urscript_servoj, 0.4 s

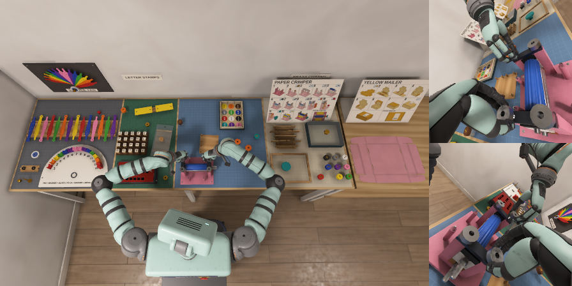R joints 75 52 -57 95 124 -76 -15, 506 -74 143, 0 2 -100, 3 100 2, 19, tips 12 22 104, 20 54 105, 5 53 105. L joints 82 59 -69 111 90 -63 42, 506 74 147, 1 1 -100, -64 77 1, 19, tips 12 -22 104, 19 -53 105, 5 -54 106. Torso joints 218. Base. Camera 103 -98 1420, 37 -1 -93, -1 -100 0
servoj([1.3025, 0.8992, -0.9875, 1.6543, 2.1565, -1.3199, -0.2572]) # right
rq_move(195) # right
set_thumb([0.012, 0.022, 0.104]) # right
set_index([0.020, 0.054, 0.105]) # right
set_middle([0.005, 0.053, 0.105]) # right
servoj([1.4369, 1.0219, -1.2039, 1.9419, 1.5625, -1.1020, 0.7351]) # left
rq_move(194) # left
set_thumb([0.012, -0.022, 0.104]) # left
set_index([0.019, -0.053, 0.105]) # left
set_middle([0.005, -0.054, 0.106]) # left
set_torso([0.218])
set_base([0.000, 0.000, 0.0000])

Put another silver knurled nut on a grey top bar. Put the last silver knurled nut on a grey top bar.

servoj([1.3018, 0.8977, -0.9878, 1.6516, 2.1556, -1.3196, -0.2588]) # right
rq_move(242) # right
set_thumb([0.015, 0.043, 0.097]) # right
set_index([0.018, 0.042, 0.102]) # right
set_middle([0.005, 0.045, 0.101]) # right
servoj([1.4308, 1.0180, -1.2057, 1.9322, 1.5739, -1.0964, 0.7135]) # left
rq_move(242) # left
set_thumb([0.013, -0.042, 0.098]) # left
set_index([0.018, -0.043, 0.103]) # left
set_middle([0.005, -0.043, 0.101]) # left
